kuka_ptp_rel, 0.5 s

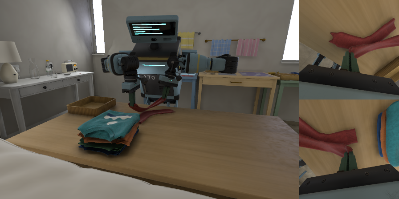R joints 123 0 -83 54 89 -98 -31, 601 8 94, -8 0 -100, 99 -8 -8, 3. L joints 124 48 -88 133 86 -80 -61, 410 136 92, 13 -20 -97, 54 -81 24, 3. Torso joints 305. Base. Camera 1383 342 354, -92 -28 -27, -29 96 0

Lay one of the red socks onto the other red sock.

R: PTP_REL {A1 -2.05, A2 -4.58, A3 -0.82, A4 -5.89, A5 -1.72, A6 2.45, A7 -0.51}
R: GRIP(0.0)
L: PTP_REL {A1 -1.90, A2 3.70, A3 -3.02, A4 -0.31, A5 -2.53, A6 1.66, A7 -4.84}
L: GRIP(4.7)
SET_torso({t1 2.5})
